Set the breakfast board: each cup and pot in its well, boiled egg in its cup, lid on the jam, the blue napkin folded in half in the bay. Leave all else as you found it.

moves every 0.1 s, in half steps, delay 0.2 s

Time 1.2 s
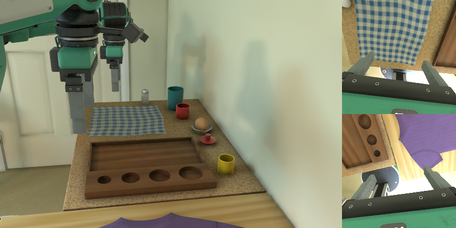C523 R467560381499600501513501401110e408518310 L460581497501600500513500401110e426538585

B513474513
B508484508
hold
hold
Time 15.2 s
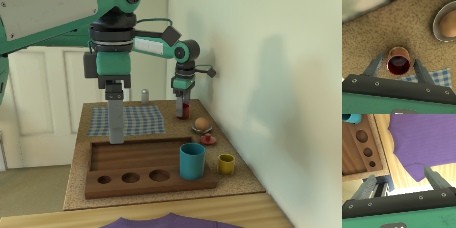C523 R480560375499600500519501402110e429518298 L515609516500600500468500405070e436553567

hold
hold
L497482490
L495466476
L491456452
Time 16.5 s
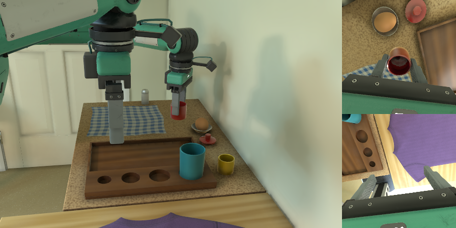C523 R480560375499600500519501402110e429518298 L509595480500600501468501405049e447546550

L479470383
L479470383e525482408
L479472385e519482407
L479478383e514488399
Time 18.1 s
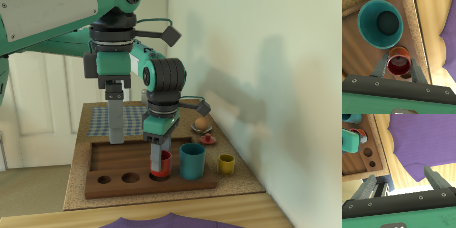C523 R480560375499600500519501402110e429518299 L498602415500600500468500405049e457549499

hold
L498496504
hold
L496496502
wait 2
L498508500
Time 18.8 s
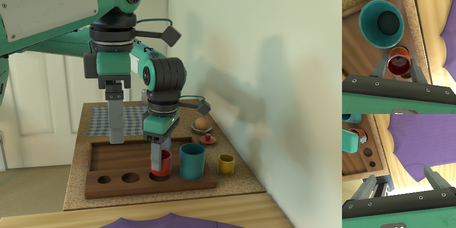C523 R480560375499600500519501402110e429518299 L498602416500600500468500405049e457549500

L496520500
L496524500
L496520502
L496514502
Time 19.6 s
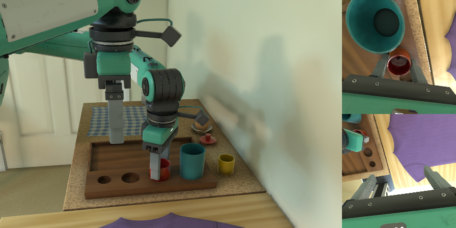C523 R480560375499600500519501402110e429518299 L498608415500600500468500405049e457553499

L498502502500500498513
hold
hold
hold
L496486500
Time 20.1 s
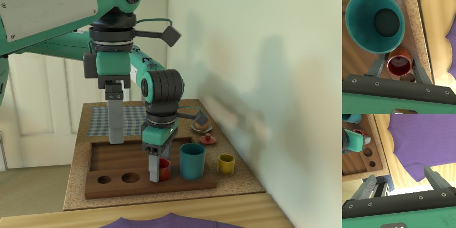C523 R480560375499600500519501402110e429518299 L498608416500600500468500405062e457553499

L498470500
R504502508 L498448504
R515510519 L496426508e504458500
R532518536500500500492 L494414526e503452522
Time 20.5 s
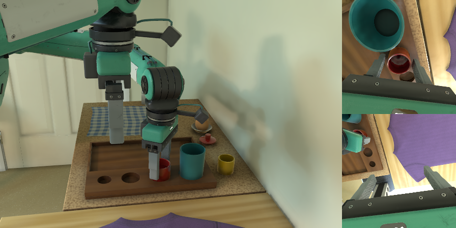C523 R480560375499600500519501402110e429518299 L498605415500600500468500405062e457552500

R549528551 L491410555e503456548
R564538564500500498486 L487428583500500502497e498470576
R574544574 L484460603500502502497e493488595
R579548578500500498493 L481486613e486502607
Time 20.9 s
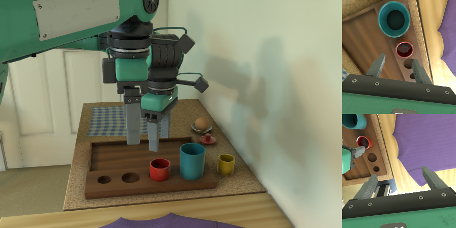C523 R487564382499600500519501402102e437515305 L497588422501600500468500405062e457542506

R581548577 L479500617500500500500e480510609
R581548577500500498493 L479506617e472512610
R579548578 L479510617e466510606
R581548579502500498493 L479510619502500502497
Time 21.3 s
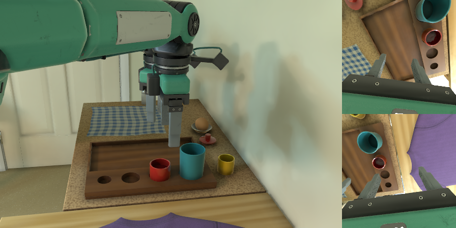C523 R505575398499600500519500402088e454512321 L493583445501600500467500406059e454541530

R581546579 L479508617
R577548576500498498495 L477508620500500500500
R570546570e546530597 L477510620
R560544559500500498496e535532586 L479510619
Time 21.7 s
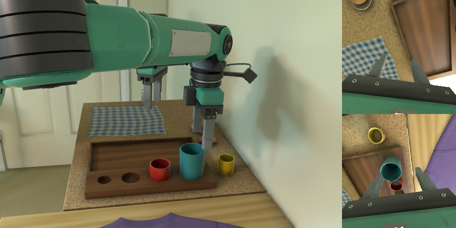C523 R523587415499600500519500402074e468517342 L489585471500600500467500406056e445543553

R547540545e526536571 L479508617
R532536530e517530551 L479508615502500502497
R517528517 L479508615
R508518508 L479508615
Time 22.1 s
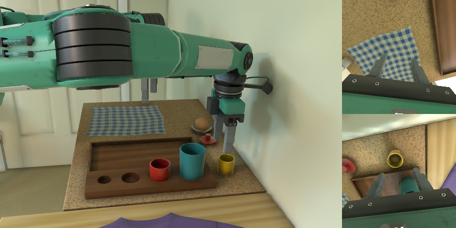C523 R537597428499600499519500402065e476524360 L485587498501600500467500406056e431545573

L479508615e421500561
L482508609
L484510597
L485514583500500500497
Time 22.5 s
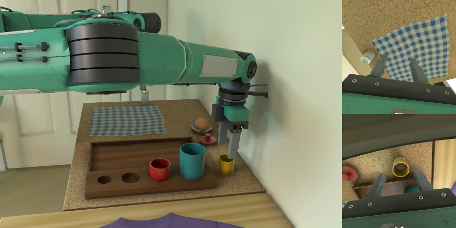C523 R540602431500600500519500402065e477526364 L481590524500600500467500406053e414546588

L488518567
L491518547
L494518526
L497514512
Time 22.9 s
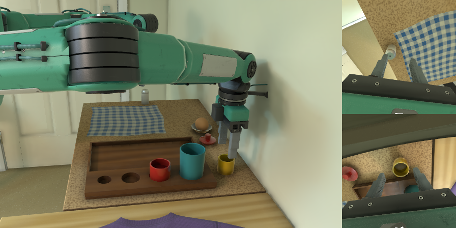C523 R540602431500600500519500402065e477526364 L478593543500600500467500406050e401547596

L498506502
hold
hold
hold
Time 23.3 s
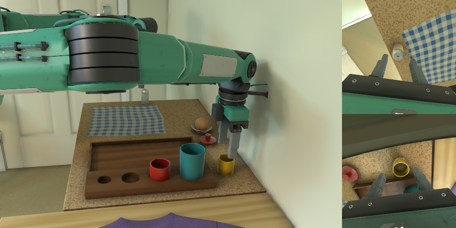C523 R540602431500600500519500402065e477526364 L478597547500600500467500406050e398548597

hold
R498498496 L498498496
R496496496 L500498494
hold
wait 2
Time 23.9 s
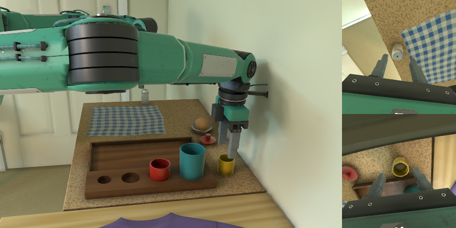C523 R540602431500600500519500402065e477526364 L478597547500600500467500406050e398548597

R500512496
R502526492502500500500
R502536492
R502536496
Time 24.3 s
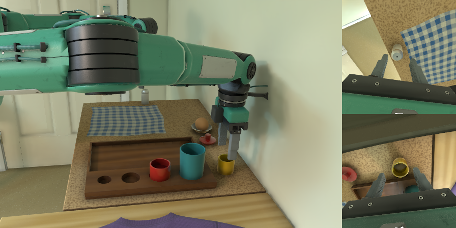C523 R540603431500600500519500402065e477527364 L478597547500600500467500406050e399548597

R500530498
R498520498
R496510498
hold
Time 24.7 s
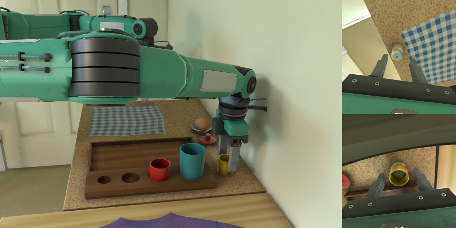C523 R540611430500600500519500402065e478531364 L478597547500600500467500406050e399548597

hold
R500498500500500500468
hold
R498498498
hold
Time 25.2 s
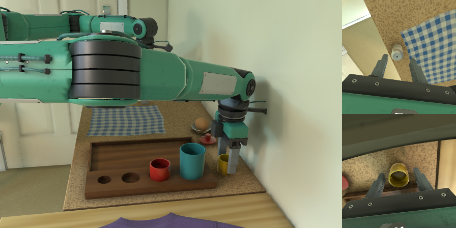C523 R540612430500600500519500402059e478532364 L478597547500600500467500406050e399548597

hold
hold
R498480498
R498460498
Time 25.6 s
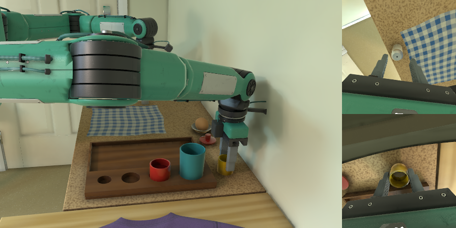C523 R540612430500600500519500402041e478532364 L478597547500600500467500406050e399548597

R498436498
R496418498
R488404497e490452495
R475402491e485448485
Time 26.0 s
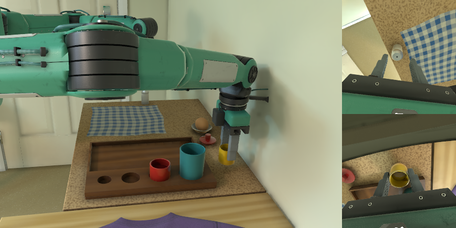C523 R540602430500600500519500402041e477528363 L478597547500600500467500406050e399548597

R451414485e482456467
R431434478e477462451
R416460473e473470442
R404482468e470480436 L498498498
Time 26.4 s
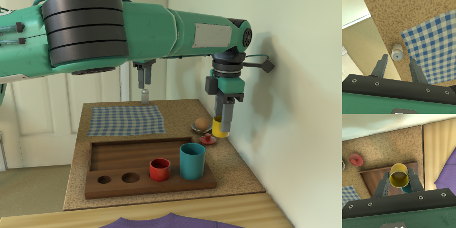C523 R533582428500600500519500402041e474517357 L478596547500600500467500406050e399548597

R400498468e470490436
R400506468e470496440
R400510468e471498444 Le504494498
R402514470
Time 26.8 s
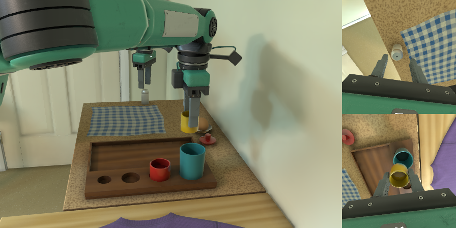C523 R512579421500600501519500402041e467511342 L478596547500600500467500406050e399548597

R404526470498500500500
R412544471
R429560478e488522473
R449572485e497524482
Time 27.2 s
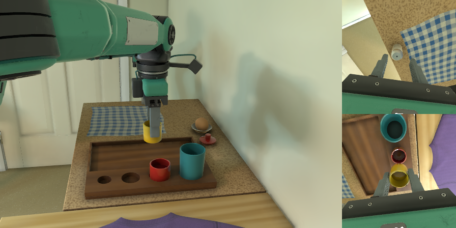C523 R491583415501600500519500402041e460511330 L477596547500600500467500406050e399547597

R469568492
R484558495
R492544496
R494528498
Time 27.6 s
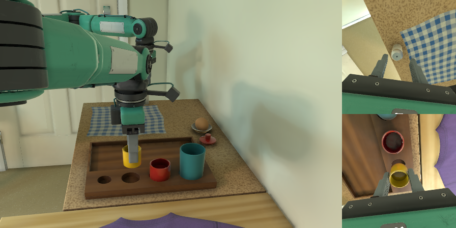C523 R481598412500600499519499402041e459517325 L478596547500600500467500406050e399547597

R496514498
hold
hold
hold
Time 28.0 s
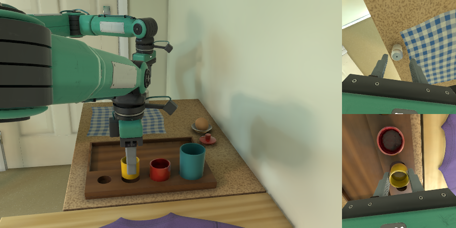C523 R481604412500600500519500402041e460520326 L478596547500600500467500406050e399547597

hold
R498506504502502500500
R498516506
R498522504
R498520500
R500514498
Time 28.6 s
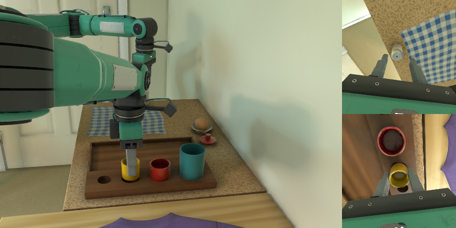C523 R481606413500600500518500402041e460521326 L478596547500600500467500406050e399547597

R500508500
R498504500
hold
hold
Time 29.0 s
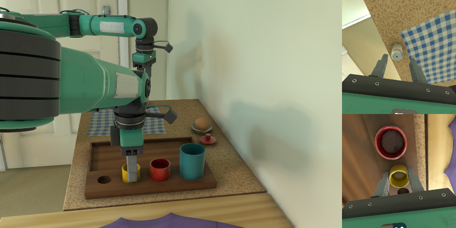C523 R481609413500600500518500402041e461523327 L478596547500600500467500406050e399547597

R498498500
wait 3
R498498498500500500514
hold
hold
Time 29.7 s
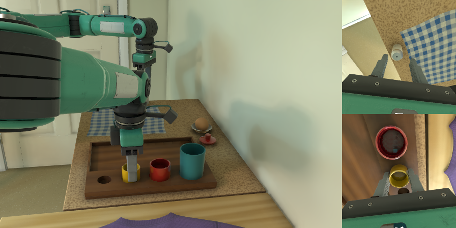C523 R481609413500600500518500402041e461523327 L478596547500600500467500406050e399547597

hold
R500492500 L498504500
R502474500 L498518506
R510454497 L498530508
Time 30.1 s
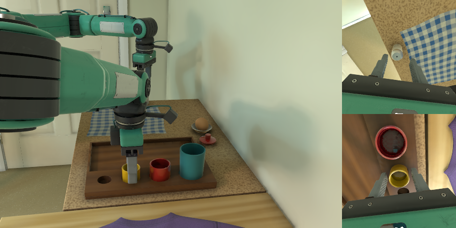C523 R481609413500600500518500402055e461523327 L478597547500600500467500406050e399547597

R526436496 L498540504500498500500
R546428493500500500494 L498540502
R570436490e501476512 L500532500
R587450489500500500496e507482518 L500518498500500500470
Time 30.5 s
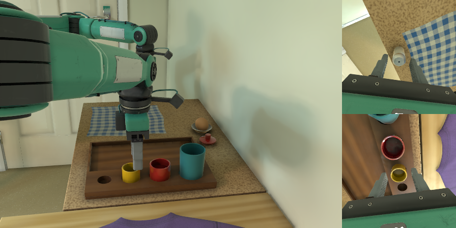C523 R485598412500600500518500402053e460520326 L478604548500600500468500405050e398550597

R595464488e516492527 L498508498
R597474488500498500500
R595480486
R589486489500500498494
